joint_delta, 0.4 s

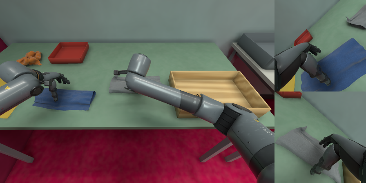R joints 51 27 -57 99 23 -86 71, 612 8 57, 0 1 -100, 100 -3 0, 90, tips 17 -6 123, 28 100 125, 6 100 125, -17 100 121. L joints 6 78 -16 115 56 -53 33, 559 384 59, 1 0 -100, -100 7 -1, 96, tips 17 10 123, 29 -104 124, 6 -104 125, -18 -103 121. Torso joints 583. Base. Head 0 49. Camera 128 0 536, 66 0 -75, 0 -100 0

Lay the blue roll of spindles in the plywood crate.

R494497495491497508500499t500500500i500500500m500500500r500500500 L497490490495485508502500t500499501i500500500m500500500r500500500 B500500500 E500500
